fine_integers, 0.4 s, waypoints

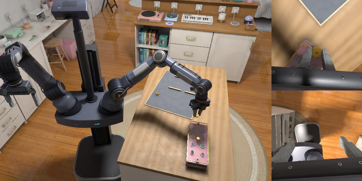R 396 -203 1284, 0 0 -100, 0 -100 0, 110. L 216 703 989, 0 0 -100, -29 96 0, 23. Base. Camera 1144 317 1983, -76 1 -65, 2 100 -1
39648,-20256,128421,31412,-14,-16,11000,21563,70253,98910,4569,-31061,53,2331,0,0,0

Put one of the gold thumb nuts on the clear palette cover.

39656,-20274,128416,31422,-15,-5,11000,24450,70731,97912,4786,-30999,36,0,6,-4,1
